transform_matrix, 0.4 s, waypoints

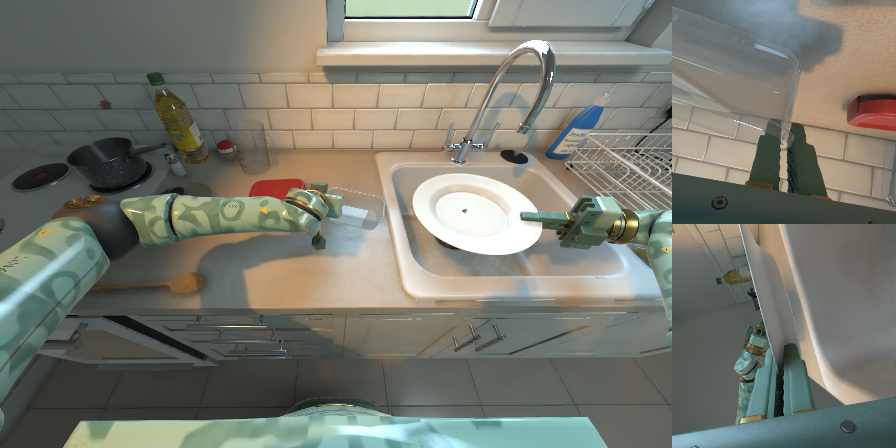R 470 -426 1021, 35 91 -22, -7 -21 -97, 3. L 582 22 983, 81 -17 -56, 21 98 0, 8. Camera 138 -1 1389, 65 0 -76, -1 -100 0
right matrix: 0.934 -0.069 0.352 0.470 -0.358 -0.213 0.909 -0.426 0.012 -0.975 -0.224 1.021; gripper: 0.003
left matrix: -0.552 0.206 0.808 0.582 0.116 0.979 -0.170 0.022 -0.825 -0.001 -0.564 0.983; gripper: 0.008

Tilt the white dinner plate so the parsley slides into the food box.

right matrix: 0.933 -0.060 0.354 0.469 -0.359 -0.192 0.913 -0.426 0.013 -0.979 -0.201 1.022; gripper: 0.000
left matrix: -0.562 0.172 0.809 0.552 0.099 0.985 -0.141 0.022 -0.821 0.001 -0.571 0.965; gripper: 0.035
